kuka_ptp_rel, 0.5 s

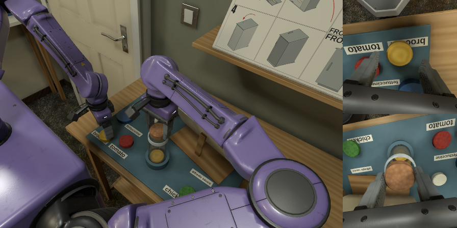R joints 118 44 81 124 -34 -107 108, 374 -110 194, 0 -1 -100, -6 100 -1, 54. L joints 138 29 44 138 -55 -59 85, 317 109 68, 1 0 -100, 26 97 0, 75. Torso joints 746. Base. Camera 75 -360 682, 56 39 -73, 63 -77 7

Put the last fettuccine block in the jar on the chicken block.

R: PTP_REL {A1 -1.42, A2 0.17, A3 -0.55, A4 0.63, A5 -2.39, A6 1.57, A7 -0.42}
R: GRIP(53.0)
L: PTP_REL {A1 -2.96, A2 -2.44, A3 -1.97, A4 -0.71, A5 -5.31, A6 3.60, A7 1.64}
L: GRIP(71.9)
